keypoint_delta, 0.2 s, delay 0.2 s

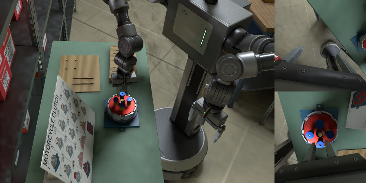R 27 1030 908, 0 100 0, -96 0 -26, 31. L 323 858 609, 0 100 0, -62 0 78, 110. Camera 1151, 7 74 67, 100 -9 0

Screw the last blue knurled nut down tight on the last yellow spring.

R499500500468499535534499465 L499500500
